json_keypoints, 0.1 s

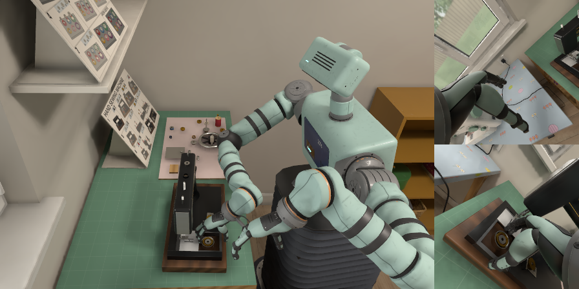R 461 101 59, 0 0 -100, 98 -18 0, 68, tips 12 -1 104, 20 79 105, 6 79 105. L 413 363 343, 0 0 -100, -100 0 0, 81, tips 13 10 103, 18 -89 104, 3 -90 105. Base. Camera 604 809 966, -16 -79 -59, -98 18 3
{"right": {"points": [461.4, 101.8, 179.3, 418.0, 109.2, 59.4, 504.2, 93.4, 59.2], "thumb": [12.4, -0.9, 104.4], "index": [20.1, 79.3, 105.4], "middle": [5.6, 79.3, 105.2]}, "left": {"points": [413.8, 363.3, 462.7, 363.1, 363.1, 342.9, 463.7, 363.2, 342.5], "thumb": [12.7, 10.3, 103.3], "index": [17.8, -89.0, 104.3], "middle": [3.4, -89.5, 105.2]}, "base": [0.0, 0.0, 0.000]}

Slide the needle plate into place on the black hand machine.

{"right": {"points": [471.2, 100.0, 179.7, 427.7, 107.7, 59.8, 514.7, 91.7, 59.7], "thumb": [12.4, -1.2, 104.4], "index": [20.1, 79.8, 105.3], "middle": [5.5, 79.9, 105.2]}, "left": {"points": [414.0, 363.2, 462.6, 363.2, 363.1, 342.8, 463.8, 363.2, 342.5]}, "base": [-0.1, 0.0, 0.000]}
